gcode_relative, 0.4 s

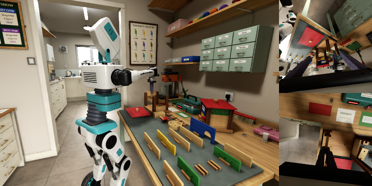R 610 -98 963, 0 -1 -100, -53 -85 0, 8. L 478 137 1095, 17 -71 -68, 97 23 0, 128. Base. Camera -559 -839 1240, 77 60 -20, 62 -79 0

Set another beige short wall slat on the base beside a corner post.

T1 G91 G1 X-0.1 Y-0.2 Z-86.5 A0.0 B0.0 C0.0 S0.0
